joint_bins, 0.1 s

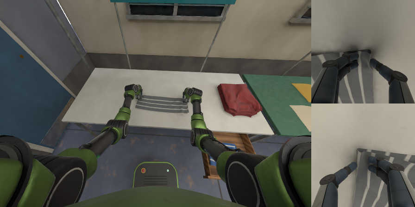R joints 9 26 67 19 -47 156, 720 -279 805, 15 5 -99, -98 -14 -16, 25, tips 0 -22 145, 12 20 146, -12 19 146. L joints -3 33 55 19 -42 157, 756 150 805, 14 -8 -99, 94 -30 16, 25, tips 0 23 145, 12 -18 146, -12 -18 146. Torso joints 617. Base. Head 0 55. Camera 108 -1 1612, 57 0 -82, 0 -100 0

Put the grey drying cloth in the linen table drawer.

128 127 128 129 131 127 84 128 128 128 128 127 128 128 127 128 128 128 128 129 130 127 84 128 128 128 128 129 128 128 129 128 128 128 128 128 128 128
